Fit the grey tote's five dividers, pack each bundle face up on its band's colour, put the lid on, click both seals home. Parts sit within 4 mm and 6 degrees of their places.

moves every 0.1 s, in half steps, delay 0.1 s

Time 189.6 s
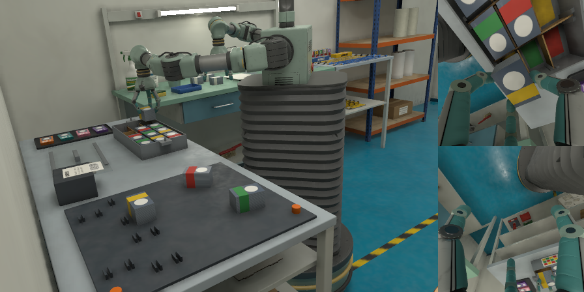C519 R494564702500600499460499408142t500418647i571541647m429541647e535516758 L410586646500600500415500447062t500544646i532481646m468481646e454535591

L506516501
L505524498
L505528498
L503530497
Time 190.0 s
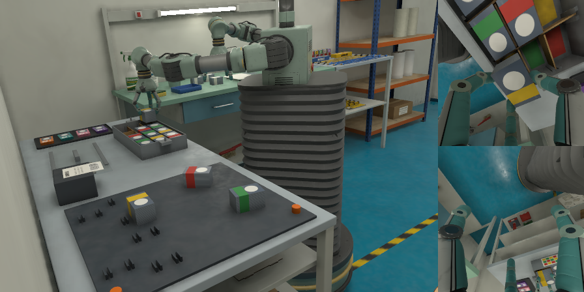C519 R494564702500600499460499408142t500418647i571541647m429541647e535516758 L410589647499600499415499447062t500544646i532481646m468481646e454536591

L503528499
L503526499t500492499i498505499m501505499
L503520499t500497500i500502500m500502500
L503512497t500501500i501500500m499500500e502504505
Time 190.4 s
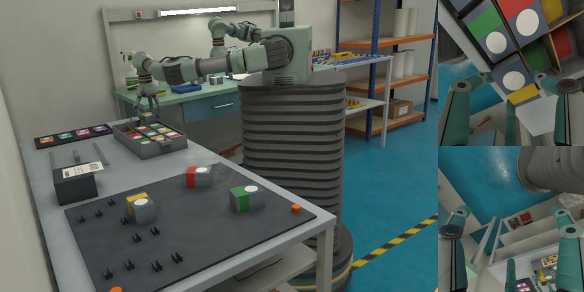C519 R494564702500600499460499408142t500418647i571541647m429541647e535516758 L411594647500600499415499447063t500544646i532481646m468481646e454539592

L503504497t500502500i502499500m498499500e500494504
Lt500503500i503498500m497498500e500492504
Li505498500m496497500
Lt500500499i506497500m495497500
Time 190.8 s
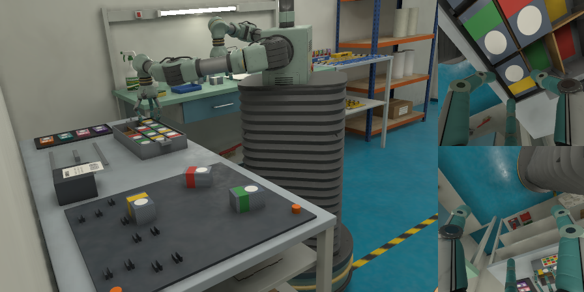C519 R494564702500600499460499408142t500418647i571541647m429541647e535516758 L411596647499600499415499447067t500546647i533480646m466480646e454539591

Lt500499500i505497500
Lm497498500
L503496497i502499500
L503480497m499499501
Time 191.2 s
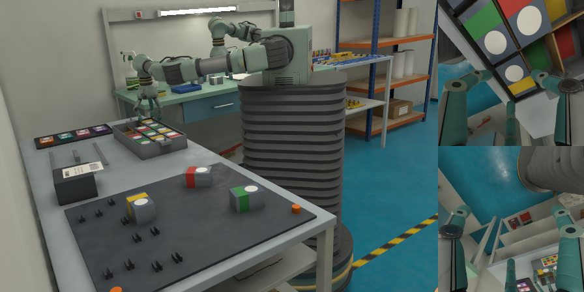C519 R494564702500600499460499408142t500418647i571541647m429541647e535516758 L411596647499600499415499447075t500547646i539477646m462478646e454539591

L503464497m499500501
L503444499
L503434499
L503436499
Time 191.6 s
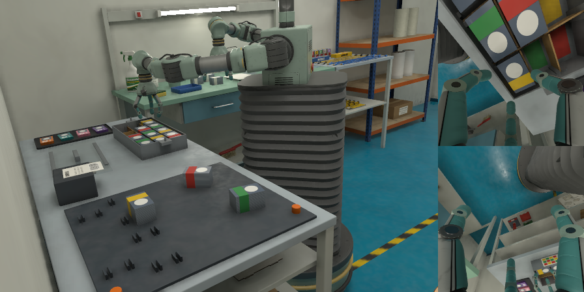C519 R494564702500600499460499408142t500418647i571541647m429541647e535516758 L411591647499600499415499447076t500546647i540477646m460477647e454537591

L503446497
L503464497
hold
hold
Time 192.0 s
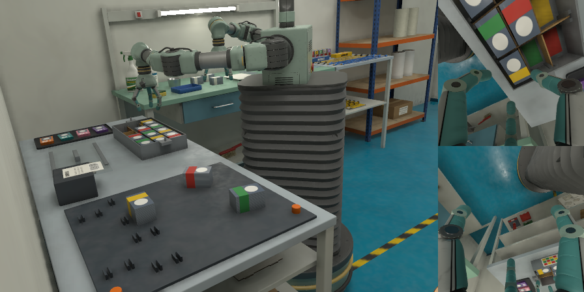C519 R494564702500600499460499408142t500418647i571541647m429541647e535516758 L411583647499600499415499447076t500546647i540477646m460477647e454531591

hold
hold
B502499501
B508498503
L501498498 B517496506
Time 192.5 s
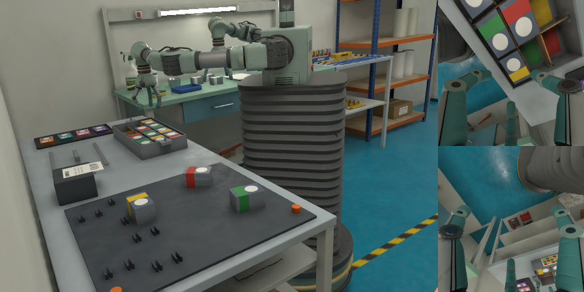C519 R494564702500600500460499408142t500418647i571541647m429541647e534516758 L411583647499600499415499447076t500546647i540477646m460477647e454530591

B527494509
B536491513
B543490515
B549489517
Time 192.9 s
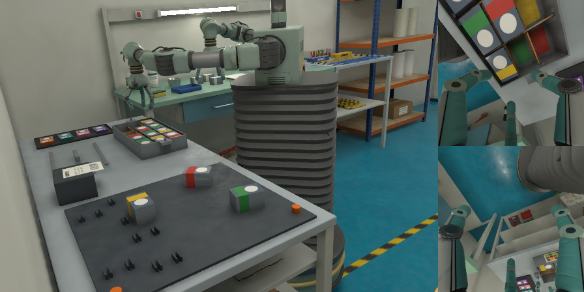C519 R482564706500600500463499407142t500418647i571541647m429541647e523516762 L400583648499600499417499445076t500546647i540477646m460477647e446530594

B552488518
B554487520
B553488520
B552488519
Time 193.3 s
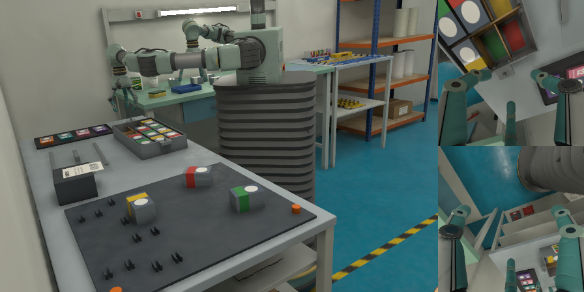C519 R459564712500600499468499405142t500418647i571541647m429541647e498516771 L380583651499600499420499440076t500546647i540477646m460477647e430530598

B549489517
B544490516
B536492513
B527493510
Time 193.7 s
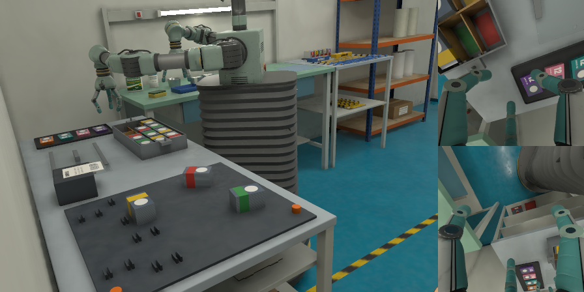C519 R438564717500600499472499404142t500418647i571541647m429541647e473516777 L362583651500600499423499437076t500546647i540477646m460477647e414530601

B518495507
B509498504
hold
hold
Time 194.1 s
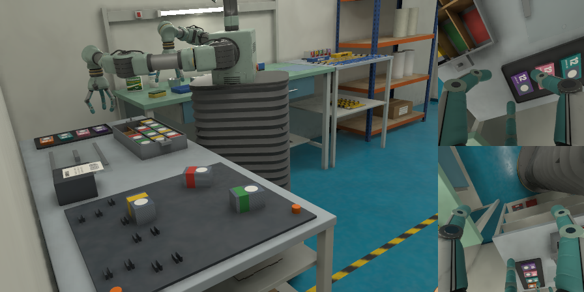C519 R431564718500600499474499403142t500418647i571541647m429541647e463516780 L356583651500600499424499435076t500546647i540477646m460477647e407530601

hold
hold
hold
hold
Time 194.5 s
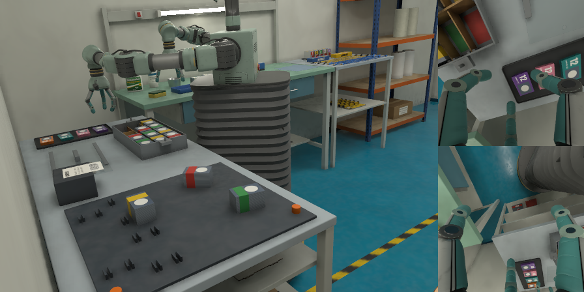C519 R432564717500600499474499403142t500418647i571541647m429541647e463516779 L357583651500600499424499435076t500546647i540477646m460477647e407530602

hold
hold
L509486485
L517476468
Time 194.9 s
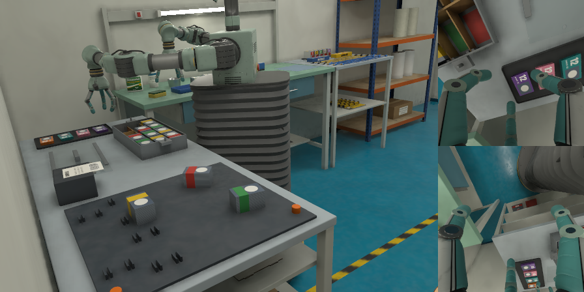C519 R431564717500600499474499403142t500418647i571541647m429541647e463516779 L357583651500600499424499435076t500546647i540477646m460477647e407530602

R501498498 L529474438
L542480409500502500500i501500500
L554488384
L561492368500504500500
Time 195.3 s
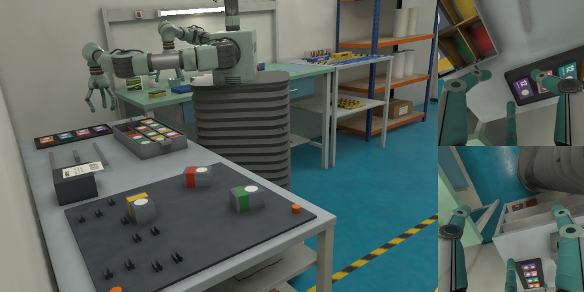C519 R431564718500600499474499403142t500418647i571541647m429541647e463516779 L360580642499600499423498436076t500546647i540477646m460477647e407529593

L567496359
L569498356501504498500t500501500m499499500
L569498356
L568498358501504498500
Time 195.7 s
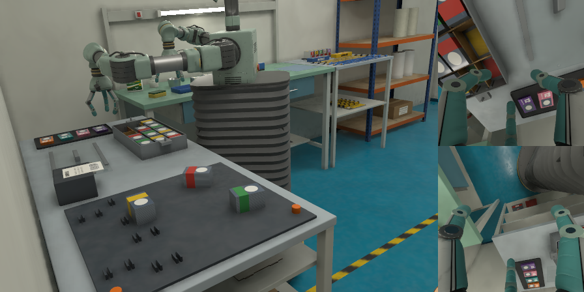C519 R431564717500600499474499403142t500418647i571541647m429541647e463516779 L369579621499600499422498437077t500547647i540477646m460477647e412530569

L566498357
L566498357500504500500i501499500
L568498358501504498500
L568496358
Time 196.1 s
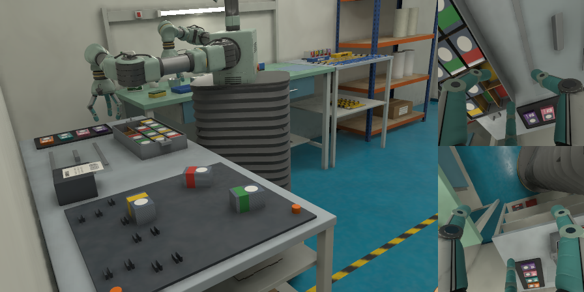C519 R431564717500600499474499403142t500418647i571541647m429541647e463516779 L378579602499600499421499438078t500547647i540477646m459476647e423531548

L568496358499504497500
L568496358498504499500m499500500
L567498359498504499500
L567498359500504500500
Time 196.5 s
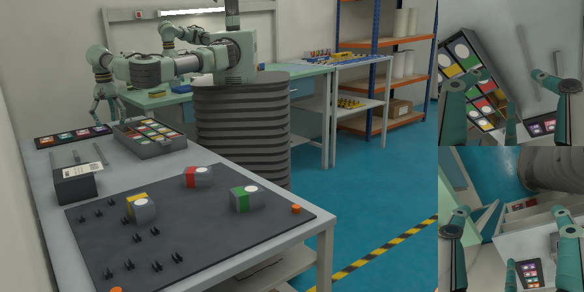C519 R431564717500600500474500403142t500418647i571541647m429541647e463516779 L388579577499600499420499440079t500547647i541476646m459476647e438530531

L567498359500506500500
L567498359t500501500i501500500m499499500
L568498358
L567496359500504500500
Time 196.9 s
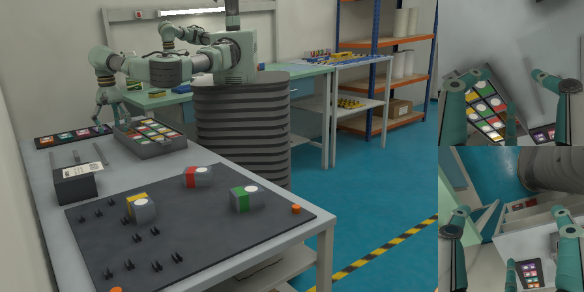C519 R431564717500600500474500403142t500418647i571541647m429541647e463516779 L398579555499600500418499442080t500548647i541476646m458476647e456529519

L567496359500504500500
L567496359500506500500t500501500i501499500
L567496359
L567498359498504499500
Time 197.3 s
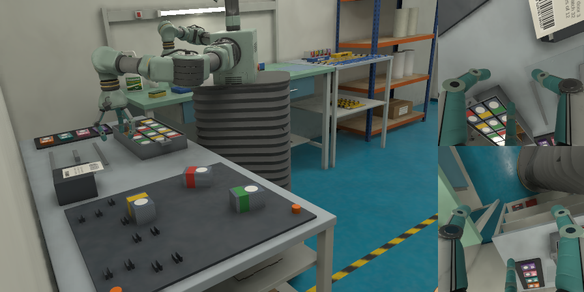C519 R431564717500600500474500403142t500418647i571541647m429541647e463516779 L407579533499600500417500444081t500548647i542476646m458476647e473528512

L567496359498504499500
L567496359498504499500
L567496359498504499500
L567496359500504500500
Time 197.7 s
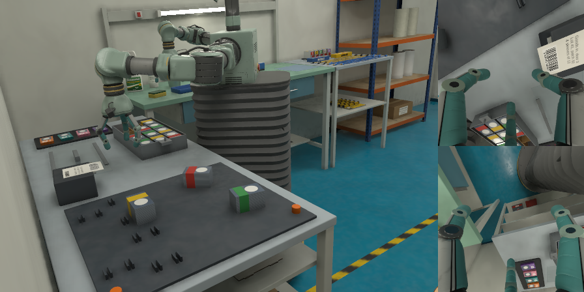C519 R431564717500600500474500403142t500418647i571541647m429541647e463516779 L417579511500600500416500446081t500549647i542476646m458476647e486527509

L567496359500504500500
L568498358500504500500e528500497
L567500359
L567504359497504501500
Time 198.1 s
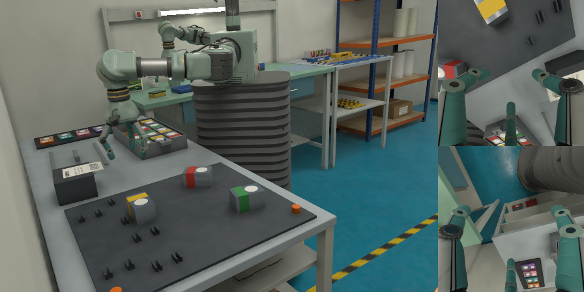C519 R431564717500600500474500403142t500418647i571541647m429541647e463516779 L426579488500600501415500448081t500549647i542476646m458476647e494526508

L567514361
L565526365498504499500
L558542379
L549556399
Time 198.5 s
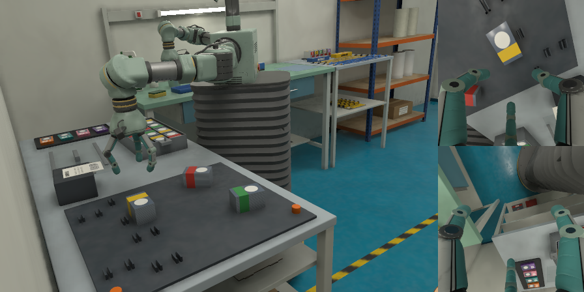C519 R431564717500600500474500403142t500418647i571541647m429541647e463516779 L436582467500600501414500449081t500549647i542476646m458476647e494526508

L535560428497502501500
L522556457
L514538480
hold
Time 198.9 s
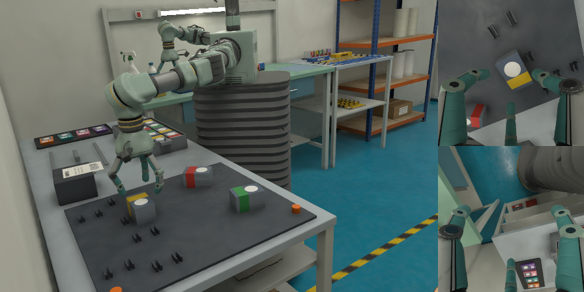C519 R431564717500600500474500403142t500418647i571541647m429541647e463516779 L441592455500600501413500450081t500549647i542476646m458476647e487528509

hold
hold
hold
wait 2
L500496504
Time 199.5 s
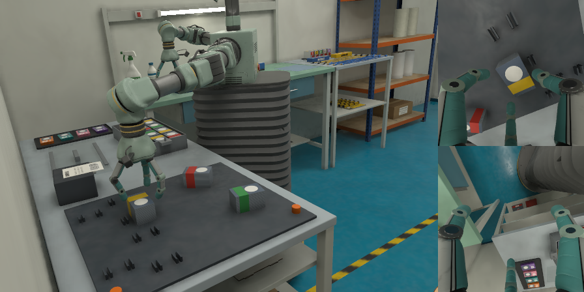C519 R431564717500600500474500403142t500418647i571541647m429541647e463516779 L441594455500600500413500450081t500549647i542476646m458476647e486528509

L501496507
hold
hold
hold
hold
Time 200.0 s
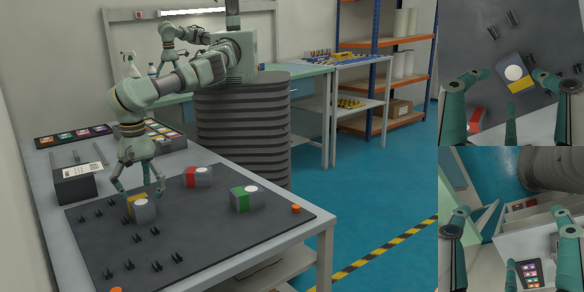C519 R431564717500600500474500403142t500418647i571541647m429541647e463516779 L441594455500600500413500450081t500549647i542476646m458476647e487528509

L502504501
L500512500
L499522502
L501528503
L501530503
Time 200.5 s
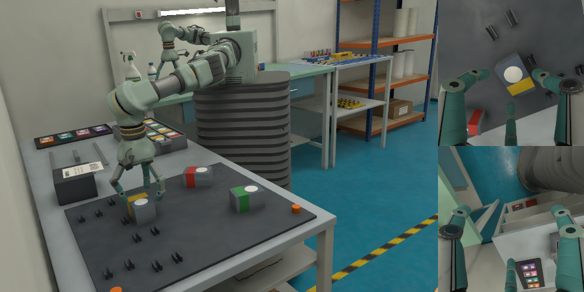C519 R431564717500600500474500403142t500418647i571541647m429541647e463516779 L441596455500600500413500450081t500549647i542476646m458476647e486528509

L504528502500500500500t500496500i496502500m504502500
L502520501t500488500i490506500m510506500
L504512502t500488500i490506500m510506500
L501506503t500496500i490506500m510506500
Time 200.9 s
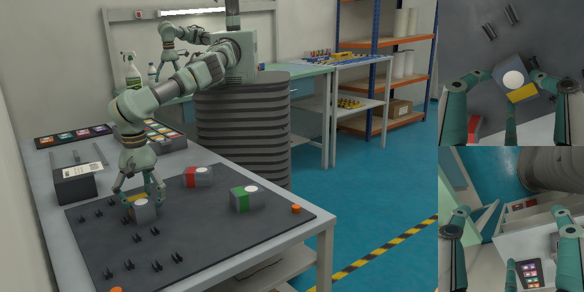C519 R431564717500600500474500403142t500418647i571541647m429541647e463516779 L441600455500600500413500450069t500543647i537479646m464479647e485529509

Lt500498499i499502500m501502499
Lt500494498i497505499m504505498
Lt500488498i494507498m506507498
Lt500489498i494507498m506508498
